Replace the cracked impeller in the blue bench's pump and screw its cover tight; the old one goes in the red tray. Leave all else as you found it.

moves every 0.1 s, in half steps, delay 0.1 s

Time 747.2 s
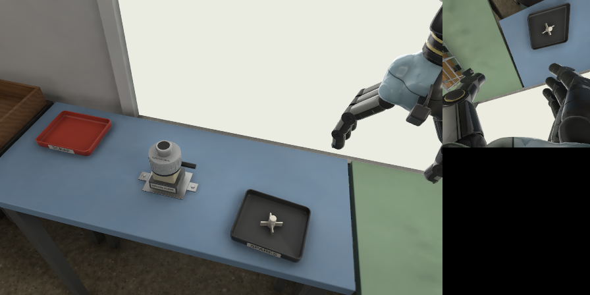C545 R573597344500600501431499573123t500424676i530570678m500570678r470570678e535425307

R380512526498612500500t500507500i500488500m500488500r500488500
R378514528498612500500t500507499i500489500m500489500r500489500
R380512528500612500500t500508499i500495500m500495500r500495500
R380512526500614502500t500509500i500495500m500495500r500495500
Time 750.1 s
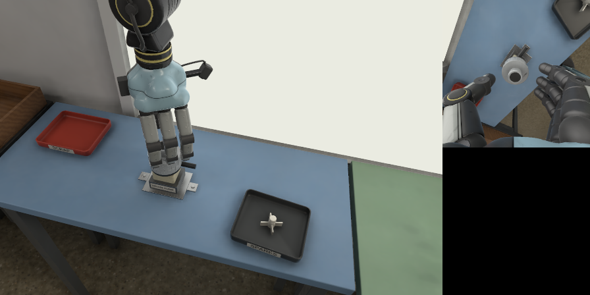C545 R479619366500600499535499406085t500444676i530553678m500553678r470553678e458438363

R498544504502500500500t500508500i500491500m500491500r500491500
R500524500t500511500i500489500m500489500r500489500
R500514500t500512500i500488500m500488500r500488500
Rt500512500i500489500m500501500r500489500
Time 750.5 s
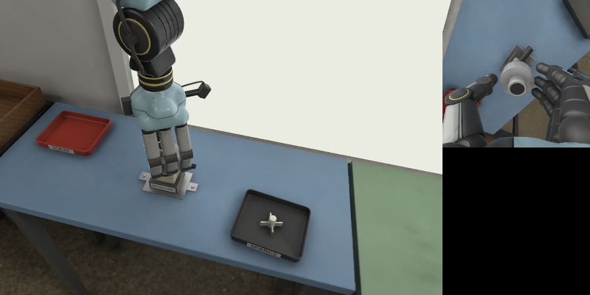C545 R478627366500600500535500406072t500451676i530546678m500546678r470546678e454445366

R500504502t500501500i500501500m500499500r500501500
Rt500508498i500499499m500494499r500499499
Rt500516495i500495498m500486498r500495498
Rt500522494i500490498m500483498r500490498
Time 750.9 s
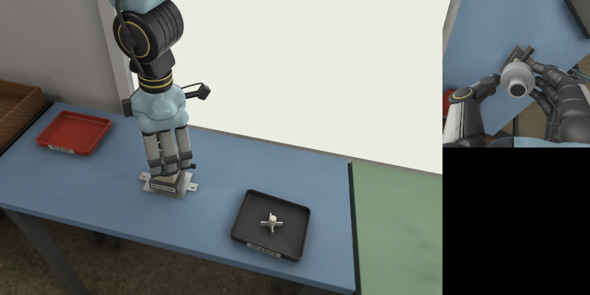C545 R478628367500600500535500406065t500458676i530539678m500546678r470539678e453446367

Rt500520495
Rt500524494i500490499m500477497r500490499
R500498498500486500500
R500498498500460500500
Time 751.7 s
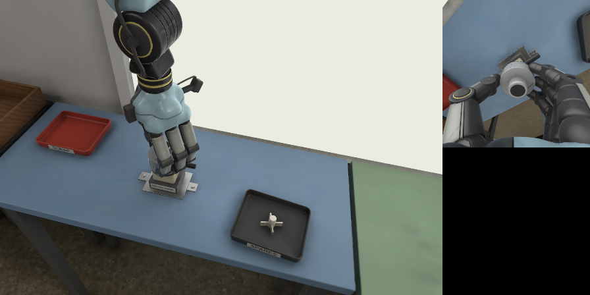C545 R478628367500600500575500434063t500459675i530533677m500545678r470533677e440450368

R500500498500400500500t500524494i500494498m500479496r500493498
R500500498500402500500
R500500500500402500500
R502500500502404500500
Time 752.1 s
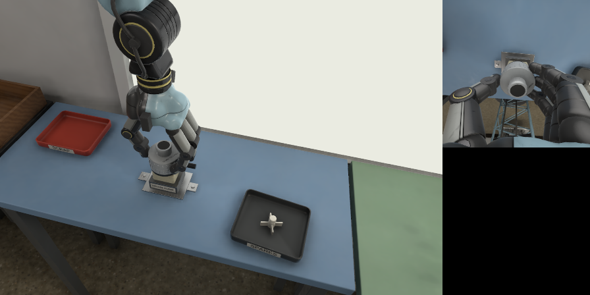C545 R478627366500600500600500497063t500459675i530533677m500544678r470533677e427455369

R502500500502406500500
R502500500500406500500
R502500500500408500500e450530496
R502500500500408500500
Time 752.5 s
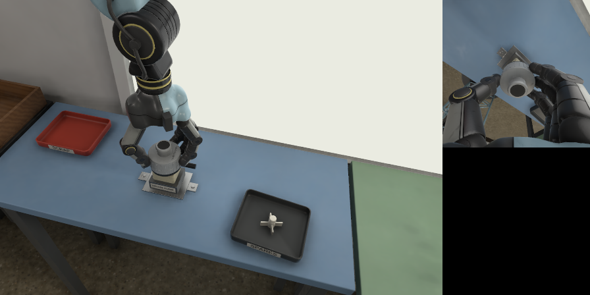C545 R478627366500600500581500559062t500459675i530532677m500544678r470533677e417460368

R502500500500408500500
R502500500500406500500e456532495
R502500500500406502500
R502500500500408500500e457536493
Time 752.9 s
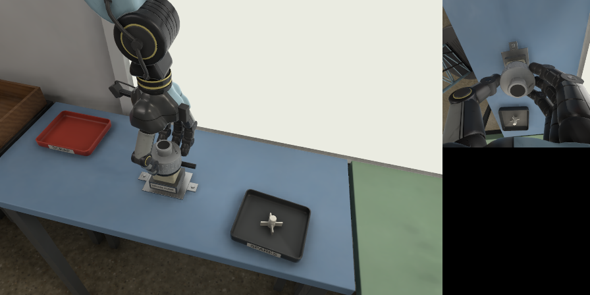C545 R478627366500600500529500596062t500459675i530532677m500544678r470533677e408466367

R502500500500408500500
R500500500500408500500
R500500502500406500500e459540489
R500500502500406500500
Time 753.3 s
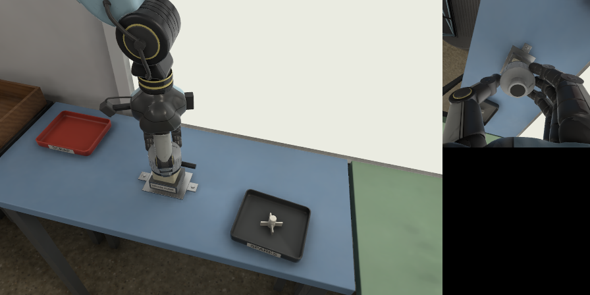C545 R479627366500600500466500594062t500459675i530532677m500544678r470533677e400473365

R500500500500406500500
R500500500500408500500e465540488
R500500500500414500500
R500500500500426500500
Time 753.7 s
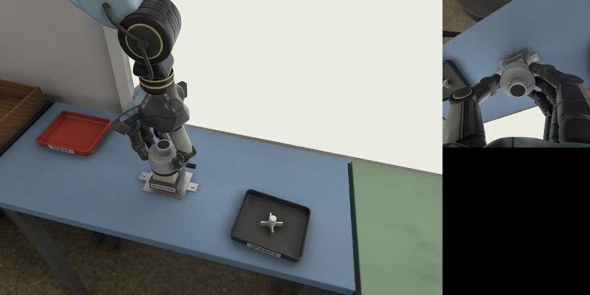C545 R479627366500600500420500561062t500459675i530533677m500544678r470533677e394479364

R498500500500446500500t500514497i500496499m500488498r500496499
R498500500500472500500t500501500i500499500m500499500r500499500
Rt500499500i500501500m500501500r500501500
hold
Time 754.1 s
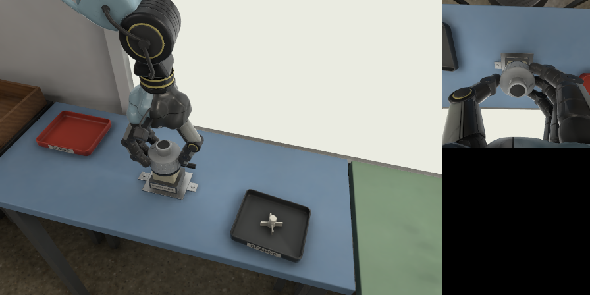C545 R479627366500600500403500525065t500457676i530533677m500545678r470533677e390484362

Rt500500499i500502500m500501500r500502500
Rt500500499i500502500m500501500
Rt500497500i500504500m500504500r500505500
Rr500504500
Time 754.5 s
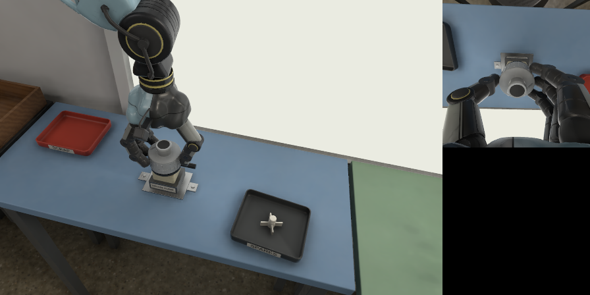C545 R479627366500600500403500525069t500455675i530535677m500547678r470536677e390484362

Rm500502500r500503500
Ri500502500m500499500
R500500500500512500500t500497500i500508500m500501500r500507500
R500500500500538500500t500494500i500512501m500505500r500511501e513486506
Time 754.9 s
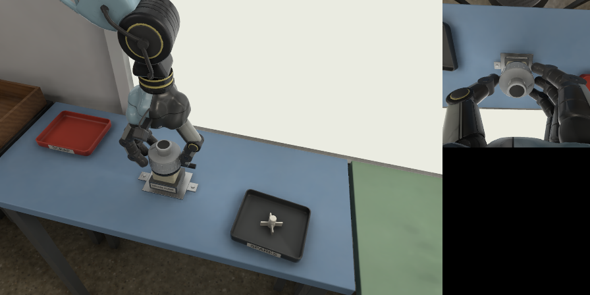C545 R478627366500600500404500528072t500453675i530539677m500549678r470539677e390483362

R500500500500564500500t500493500i500512501m500506500r500512501
R500500500500582500500m500504500e531466512
R500500500500590500500i500504500m500501500
R500498498500592500500m500499500e533466510
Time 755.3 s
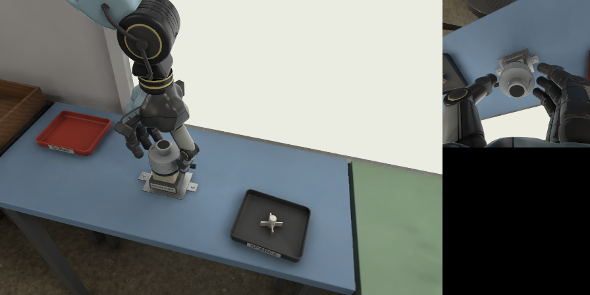C545 R478627366500600500430500572083t500447675i530550678m500553678r470551678e396477364

R500496500500594500500m500498500
R498498498498594500500
R498498500500594502500e543460511
R500500502500594500500
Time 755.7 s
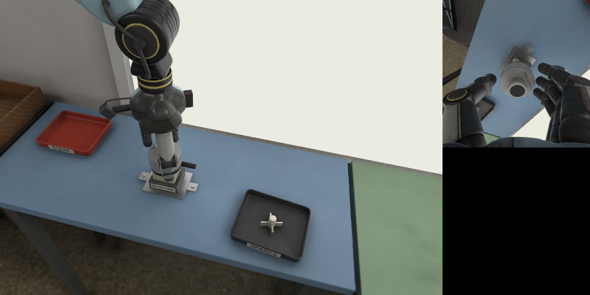C545 R478627366500600500488500599082t500447675i530551678m500552678r470551678e403470366

R498500502500594500500
R498500502500592500500e541468507
R500498500500592500500
R500500500500594502500e544472505
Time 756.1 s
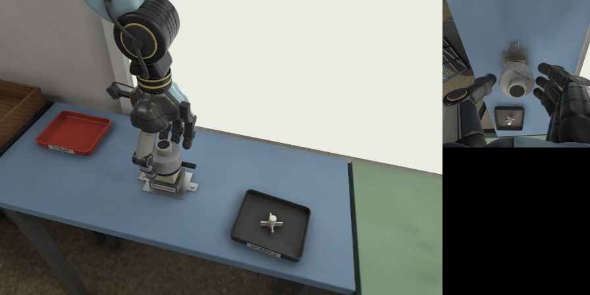C545 R478627366501600500551500586082t500447675i530551678m500552678r470551678e412463368

R500500502500594502500
R500500500500594500500
R500498502500594500500
R498498502500594500500e548472502
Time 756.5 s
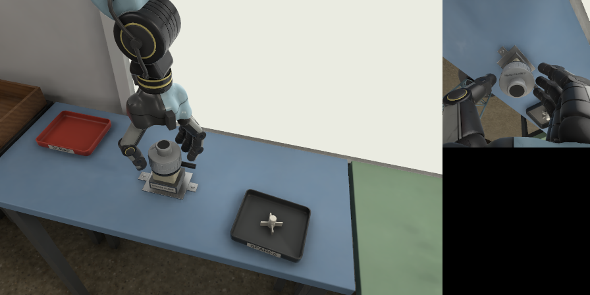C545 R478627366500600500593500536082t500447675i530551678m500552678r470551678e422457368

R500498502500592500500
R500500502500592502500e548476502
R500500502500594502500
R502500502500596502500
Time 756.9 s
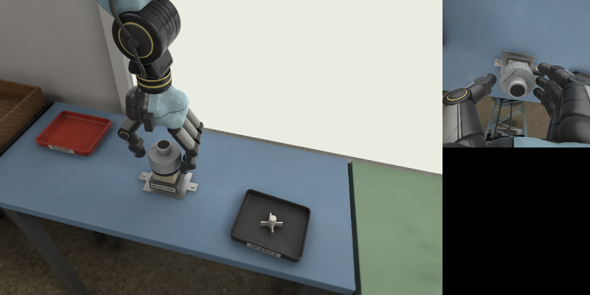C545 R478627366500600500596500472082t500447675i530551678m500552678r470551678e432452369

R502500500498598500500
R502498500498598500500
R502498502500598500500
R502500500500600500500
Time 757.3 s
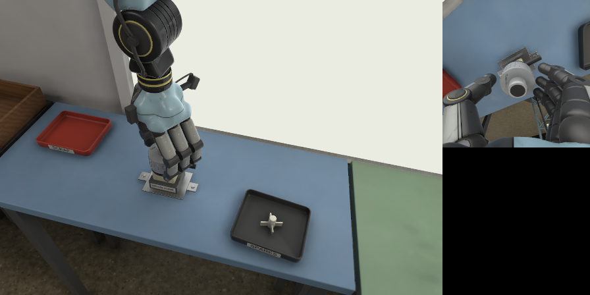C545 R478627367500600500557500418082t500446675i530551678m500552678r470551678e446447368

R502500500500604500500
R502498502500610500500
R502498498500614502500
R500500498500616502500
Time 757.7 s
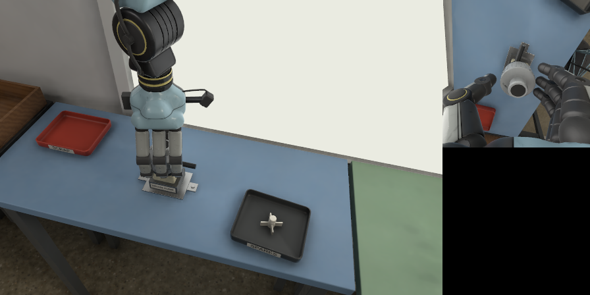C545 R479627367500600500484500401082t500446675i530551678m500552678r470551678e463443365

R500500498500616502500
R500500500500616500500
R500498500500614500500t500502500i500498500m500499500r500499500
R502500498500596500500t500505500i500495500m500495500r500495500
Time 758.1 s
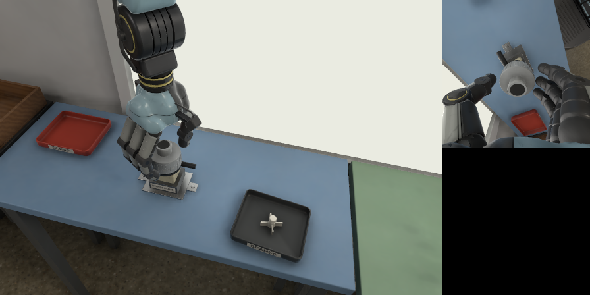C545 R479627367500600500417500444082t500447675i530551678m500552678r470551678e471443363

R500500498500574502500t500509500i500492500m500492500r500492500
R500500498500546502500t500511500i500489500m500489500r500489500
R500500500500526500500t500512500i500488500m500488500r500488500
Rt500501500i500500501m500499500r500500499
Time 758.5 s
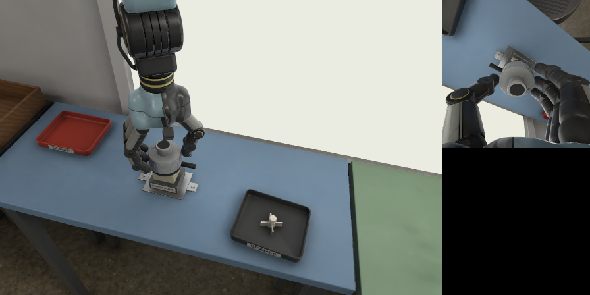C545 R479627366500600500403500478067t500455676i530542678m500545678r470542678e474443362

R500500500500502500500t500507499i500499500m500495499r500499499
Rt500517496i500496498m500490498r500496498
Rt500524494i500490497m500487497r500490498
Rt500522495i500492498m500486498
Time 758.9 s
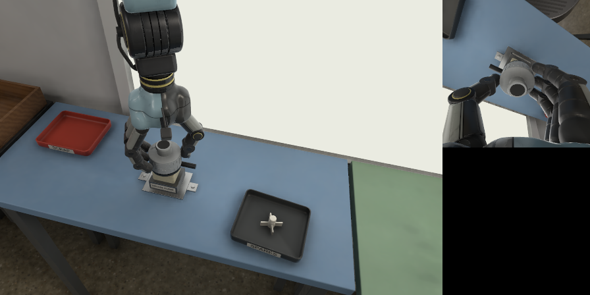C545 R479627366500600500402500480064t500459675i530536677m500546678r470536676e474443362

Rt500524494i500490499m500479497r500490499
R496500500t500524494m500478497
R496500500500488500500
R496498502500462500500t500525494
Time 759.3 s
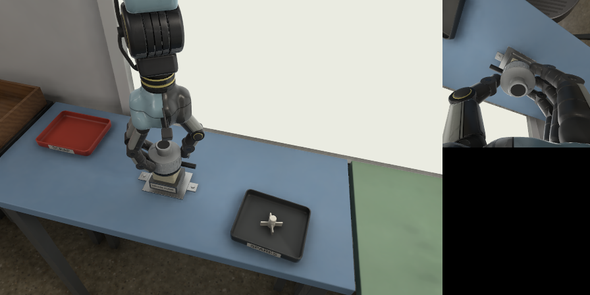C545 R479627366500600500402500478063t500459675i530534677m500545678r470533677e474443362

R498498502500432498500
R498498502500404498500
R496498502500386500500
R496500500500380500500e448502512
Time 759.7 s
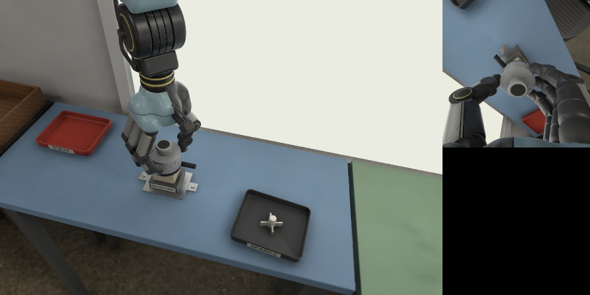C545 R479627367500600499432499427063t500459675i530534677m500545678r470533677e472443363

R498500500502380500500e424506517
R496500500502380498500
R498500498502382498500e391516522
R498500498500388498500e389520519
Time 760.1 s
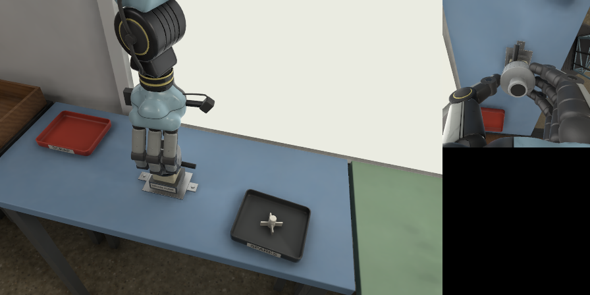C545 R478627367500600500497500400063t500459675i530534677m500545678r470533677e462444365

R500500498500394498500
R500500498500398500500
R500500498502400500500
R502500498502402500500
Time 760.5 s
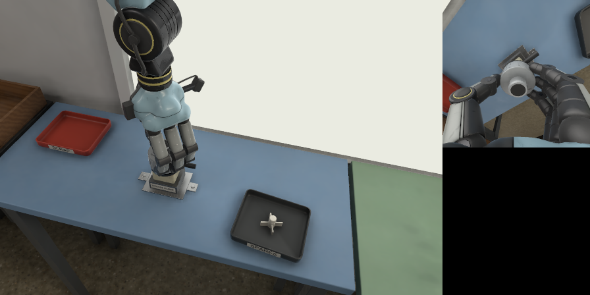C545 R478626367500600499571500430063t500459675i530534677m500545678r470533677e440449368

R502500498502402500500e427528504
R502500500502404500500
R502500500502404500500
R502500500502406500500
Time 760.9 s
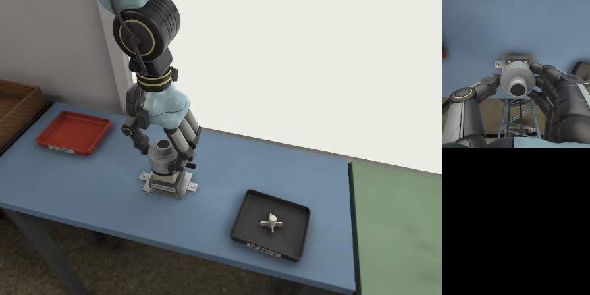C545 R478626366500600500599500489063t500459675i530534677m500545678r470533677e426454368

R502500500500406500500
R502500500500406500500e448530498
R502500500500404500500
R502500500502404502500
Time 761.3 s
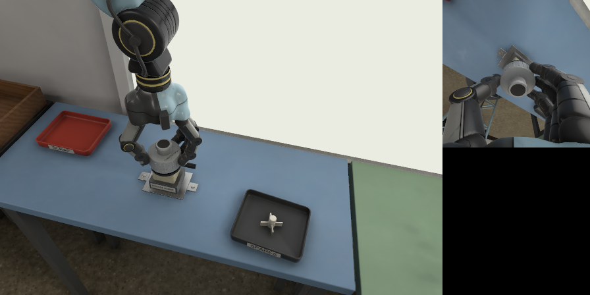C545 R478626366501600500585500552063t500459675i530534677m500545678r470533677e416459368

R502500502500404502500e458532495
R502500502500406502500
R502498502500406500500e455534493
R500498502500406500500
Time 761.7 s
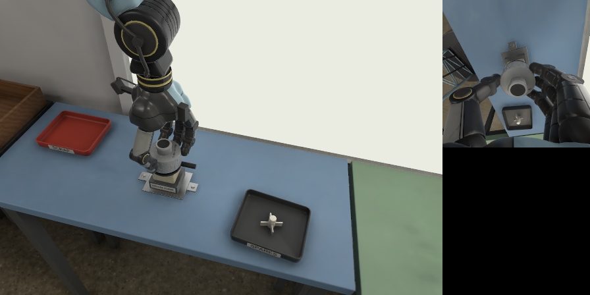C545 R478626366500600500535500594063t500459676i530534677m500545678r470533677e408465367

R500498502500404500500
R500498502500404500500e461532491
R500496502500406500500
R500496502500406500500e459534489
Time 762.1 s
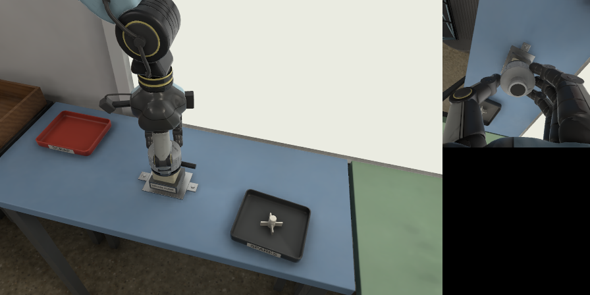C545 R479626366500600500470500595063t500459676i530534677m500545678r470533677e400472365

R500496502500406500500
R500496500500404500500e461538487
R498496500500404500500
R498496500500414500500e463536486
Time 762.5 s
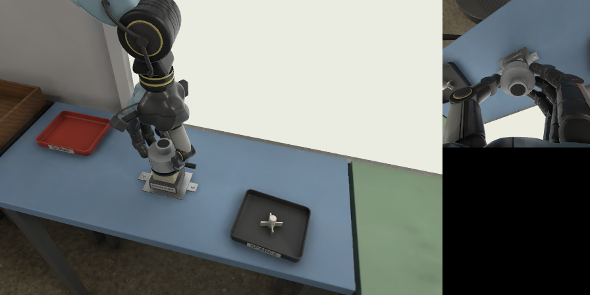C545 R479625366500600500418500557063t500459676i530534677m500545678r470533677e392480363

R498500500500430500500t500524494r500494499
R500502500500454500500
hold
R498500498
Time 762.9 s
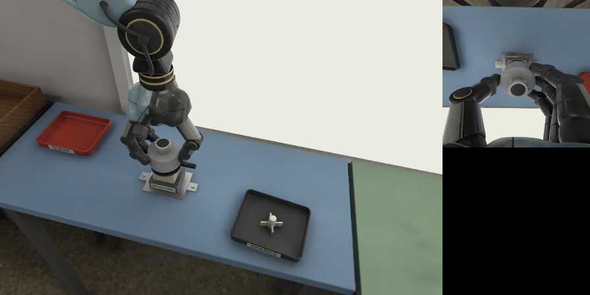C545 R479625366500600500403500525063t500459676i530533677m500545678r470533677e388484361

hold
hold
R498486498
R494472499
R480456500
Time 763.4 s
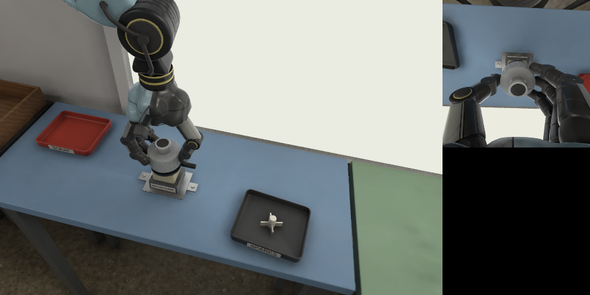C545 R479624366500600500403500525063t500459676i530534677m500545678r470533677e388482361

R462454500500504500500e464456478
R430466500500528500500e448450466
R403486499498554500500e444444461
R393498500498568500500e446444460
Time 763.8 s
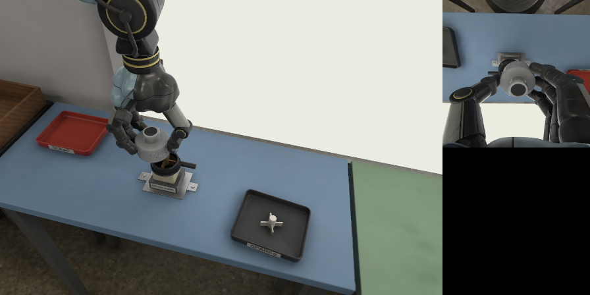C545 R469616366500600501407500536063t500459676i530534677m500545679r470533677e379472355

R401502499498572500500e460448465
R410520498500576502500e496444485
R413542500500580502500e518456502
R436570501500584502500e528496517
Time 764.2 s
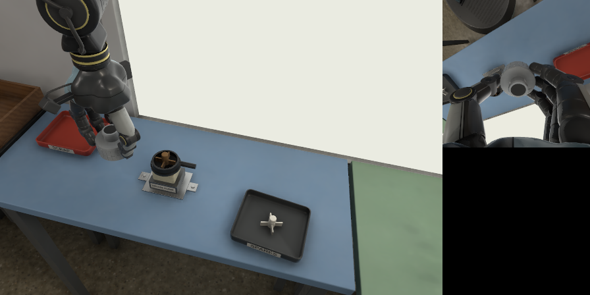C545 R449619366500600500437500578063t500459676i530534677m500545679r470533677e376461351

R462594502500586500500e535538530
R484598498500582500500e542554537
R496584500500572502500e544550535
R502560498500552502500e537540526
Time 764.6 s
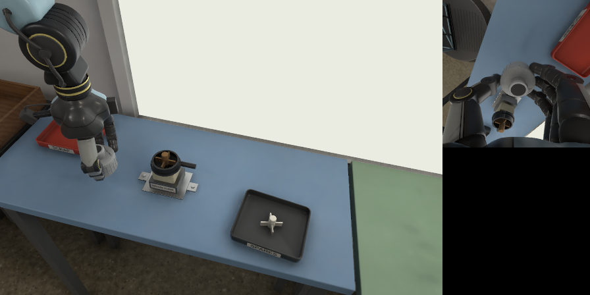C545 R442637366501600500489500599063t500459676i530534677m500545679r470533677e383470357

R500540498e518530514
R500524500502506500500
R500512500
R502508500t500512498i500497499m500489499r500497499
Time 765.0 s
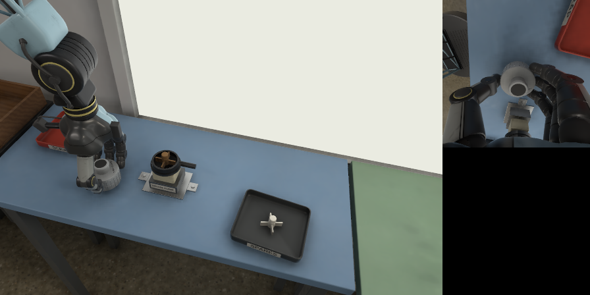C545 R442644366500600500506500600063t500459676i530534677m500545679r470533677e386475359

R500504500500500500500t500501500i500499500m500499500r500499500
R500504500t500499500i500501500m500501500r500501500
hold
Rt500500499i500501500m500501500r500502500
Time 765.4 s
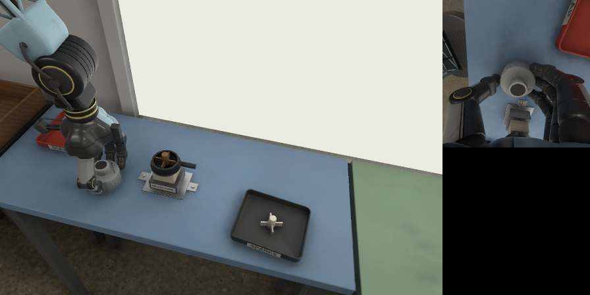C545 R442645366500600500507500600066t500457676i530534677m500547679r470534677e386475359

Rt500499500i500502500m500501500
Rt500496500i500506500m500505500r500506500
Rt500493501i500513501m500507500r500513501
Rt500494500i500511501m500505500r500511501
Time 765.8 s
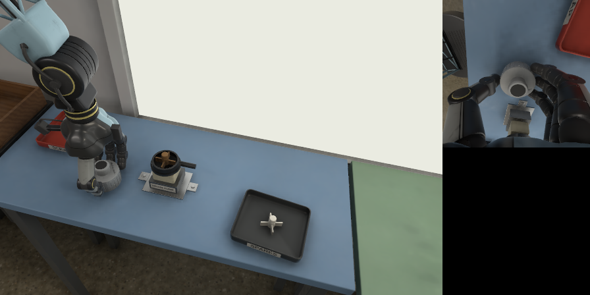C545 R442645366500600500507500600071t500455676i530538677m500549679r470537677e386476359

Rt500497500i500506501m500501500r500507501
R500494500m500498499
R500486500m500497500
R500468500m500497500
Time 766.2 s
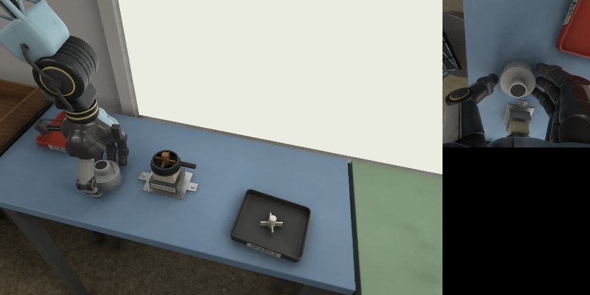C545 R442645366500600500507500600077t500451676i530547678m500551678r470546678e386475359

R500450498t500501500i500499500m500499500r500499500
R502426500500514500500t500504500i500496500m500497500r500496500
R504406500500534500500t500508500i500492500m500494500r500492500
R520398502500550500500t500511500i500490500m500490500r500490500
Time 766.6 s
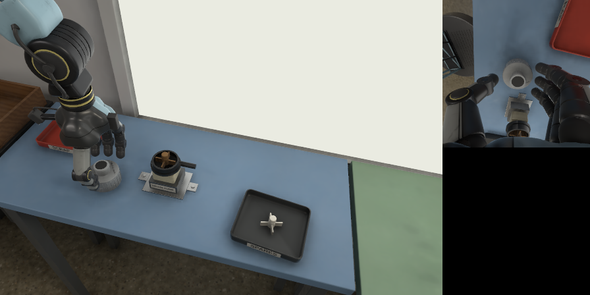C545 R442633366500600501512499599073t500453676i530545678m500549678r470545678e388460358

R542406501498554500500t500512500i500488500m500488500r500488500
R570434502498554500500t500512500i500488500m500488500r500488500
R592464503498552500500t500512500i500488500m500488500r500488500
R607492500498552502500t500511500i500494500m500488500r500495500
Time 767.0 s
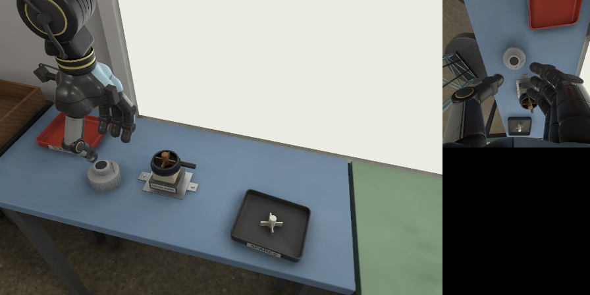C545 R452617366500600501547499588048t500465676i530531678m500536678r470531678e404444360

R611504501500554502500t500505500i500494500m500494500r500495500e597510533
R599508501500554500500t500504500m500494500r500496500
R576506501500552500500i500498500m500499500r500498500
R552504500500538500500t500506498i500497499m500497499r500497499
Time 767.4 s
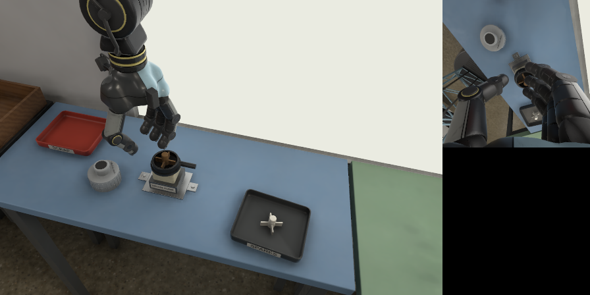C545 R472618366500600500576500565031t500473676i530524678m500527678r470525678e422445365

R534502500t500501500i500499500m500498500r500499500
R518502500m500497500
Rm500498500
hold
